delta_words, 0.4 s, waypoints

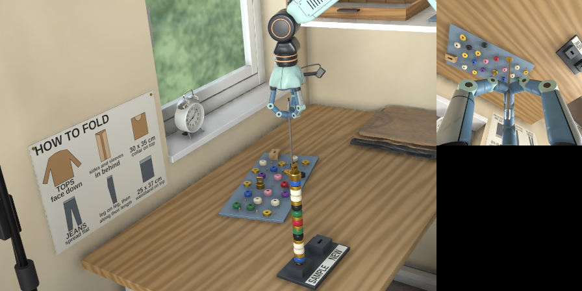R 136 564 1442, 0 100 1, -45 0 -89, 1, tips 0 -10 132, 7 4 132, -7 3 132. Base. Camera 817, -4 40 92, 99 10 0

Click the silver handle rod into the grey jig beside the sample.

R right 18 up 1 near 154 cw 6 close 1t500505497i491495493m508496494 B500500500
